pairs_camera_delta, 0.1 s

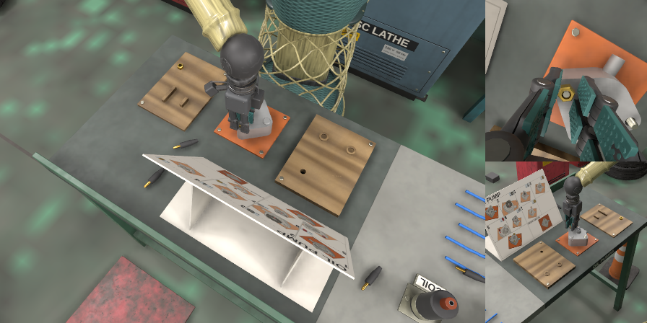R -2 -105 885, 0 45 89, 36 -83 42, 21. Camera 824, 0 -45 -89

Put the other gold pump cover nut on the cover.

position x=-2 y=-13 z=-20 rotation rx=-0.5 ry=-1.0 rz=-1.7 grip=+25
